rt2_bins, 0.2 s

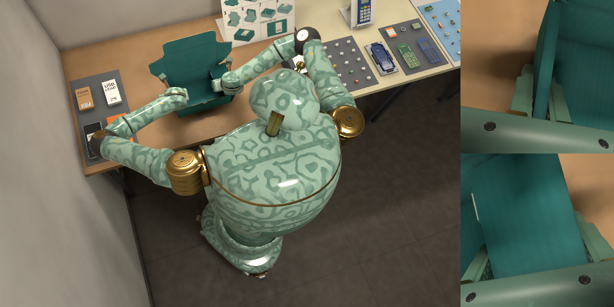R 521 -17 827, 55 0 -84, -3 -100 -2, 71. L 524 200 826, 57 0 -82, 0 -100 -1, 10. Base. Camera -214 252 2046, 32 -15 -93, -32 -95 4

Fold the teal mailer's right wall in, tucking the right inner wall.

0 130 127 139 128 128 128 114 128 128 128 128 128 128 236 128 128 128
